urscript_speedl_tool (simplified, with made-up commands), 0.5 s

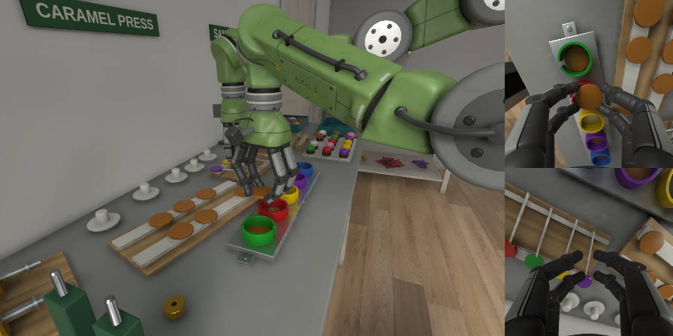R -46 233 649, 1 100 0, -3 0 -100, 14, tips 18 -16 146, 18 14 146, -18 14 146, -18 -13 146. L 15 226 434, -1 100 0, -79 0 62, 29, tips 18 23 146, 18 -22 146, -18 -22 146, -18 22 146. Base. Camera 298, -1 39 92, 100 3 0

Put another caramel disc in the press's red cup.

right: speedl(in_tool([-0.007, 0.001, 0.020, -0.01, 0.01, 0.38]), a=5)
right: rq_move(227)
right: set_thumb([0.000, -0.001, 0.003])
right: set_index([0.000, 0.003, 0.002])
right: set_middle([0.000, 0.007, 0.003])
right: set_ring([0.000, -0.010, 0.003])
left: speedl(in_tool([-0.025, -0.010, 0.024, 0.00, 0.00, 0.00]), a=5)
left: rq_move(205)
left: set_thumb([0.000, 0.000, 0.000])
left: set_index([0.000, 0.000, 0.000])
left: set_middle([0.000, 0.000, 0.000])
left: set_ring([0.000, 0.000, 0.000])
set_base([0.000, 0.000, 0.000])
